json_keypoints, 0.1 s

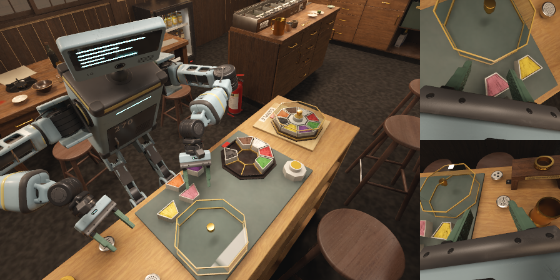R 554 -334 167, 79 22 -58, 27 -96 -1, 68. L 566 -32 129, 43 -35 -83, -63 -77 0, 68. Base. Camera 990 -374 855, -52 51 -68, 72 69 -4
{"right": {"points": [459.5, -361.0, 236.1, 542.0, -291.9, 167.1, 565.6, -377.1, 166.6]}, "left": {"points": [515.1, 10.1, 229.1, 538.4, -65.9, 129.1, 594.0, 1.9, 128.9]}, "base": [0.0, 0.0, 0.000]}

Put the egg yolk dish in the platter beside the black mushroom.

{"right": {"points": [459.9, -361.3, 236.7, 542.6, -291.9, 168.1, 566.2, -377.2, 167.4]}, "left": {"points": [518.4, -18.6, 221.0, 517.0, -95.7, 119.2, 589.9, -47.1, 119.1]}, "base": [0.1, 0.1, 0.000]}
